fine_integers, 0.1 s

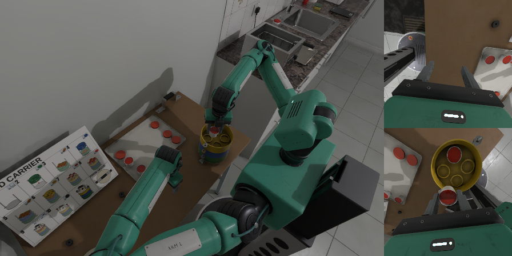R 373 -50 242, 1 1 -100, -74 -67 -1, 45. L 365 260 178, 0 0 -100, 100 -5 0, 71. Base. Camera 93 538 1034, 36 -52 -78, -76 -65 8
37289,-5050,24156,-28650,12630,-103,4456,36506,25994,17826,22755,21606,13,7055,0,0,0

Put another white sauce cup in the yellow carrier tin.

34803,-6783,21801,-28713,12674,32,4154,36495,25985,17828,22757,21610,46,7055,10,-6,3
